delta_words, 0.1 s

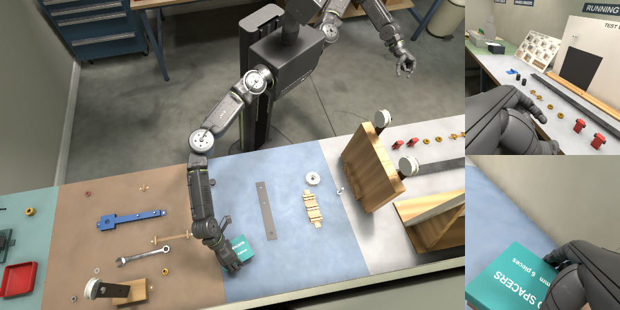R -41 1054 145, 19 98 9, 50 -1 -87, 81, tips 14 -15 101, 18 84 106, 4 80 105, -11 80 102, -23 81 90. L 720 904 874, -21 58 -79, -97 0 26, 15, tips 13 -20 104, 13 -59 105, 5 -36 62, -8 -34 55, -18 -33 50. Base. Camera 1098, -4 88 48, 100 5 0

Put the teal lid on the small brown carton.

R down 1 tipaway 0t500499499i500501500l500499500 L right 0 open 1t500500500i500500500m500500500l500500499
